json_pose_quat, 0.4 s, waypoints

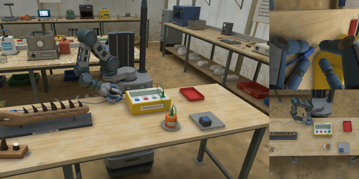R 288 -115 29, -2 83 -56, 70 41 58, 34, tips 0 -26 157, 27 0 158, 0 27 157, -26 0 157. Base. Camera 1512 -336 695, -86 24 -44, 26 97 1
{"arm": {"position": [0.288, -0.115, 0.029], "rotation": [0.186, -0.330, -0.819, -0.432], "gripper": 0.034, "thumb": [0.000, -0.026, 0.157], "index": [0.027, 0.000, 0.158], "middle": [0.000, 0.027, 0.157], "ring": [-0.026, 0.000, 0.157]}, "base": [0.000, 0.000, 0.000]}

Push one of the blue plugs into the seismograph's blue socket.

{"arm": {"position": [0.289, -0.117, 0.024], "rotation": [0.185, -0.331, -0.819, -0.432], "gripper": 0.022, "thumb": [0.000, -0.021, 0.158], "index": [0.019, 0.000, 0.158], "middle": [0.000, 0.019, 0.157], "ring": [-0.022, 0.000, 0.157]}}
